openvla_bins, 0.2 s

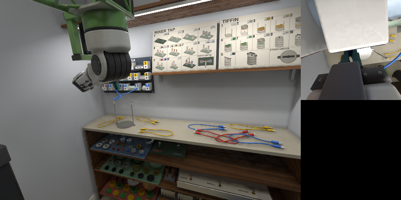R -279 -98 1162, 20 82 54, 93 1 -36, 14. Base. Camera 476, -7 -96 -26

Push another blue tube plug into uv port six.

121 133 115 116 130 130 0 128 128 128
